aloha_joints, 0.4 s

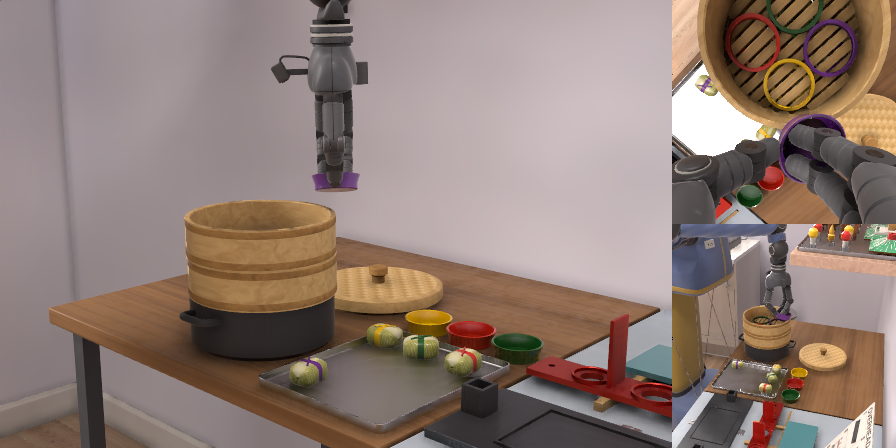R joints 118 54 -112 118 -83 14 100, 666 -335 257, 2 0 -100, 61 79 1, 4, tips 0 -14 176, 15 14 178, -15 12 178. Torso joints 668. Base. Camera -120 -1376 471, 59 78 -22, 80 -60 -1
[2.064, 0.940, -1.949, 2.062, -1.457, 0.237, 1.739, 0.03, 0.000, -0.014, 0.176, 0.015, 0.014, 0.178, -0.015, 0.012, 0.178, 0.668, 0.000, 0.000, 0.000]

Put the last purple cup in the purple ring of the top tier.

[2.170, 0.827, -2.101, 2.232, -1.276, 0.258, 1.996, 0.00, 0.000, -0.006, 0.172, 0.015, 0.005, 0.174, -0.015, 0.004, 0.174, 0.668, 0.000, 0.000, 0.000]
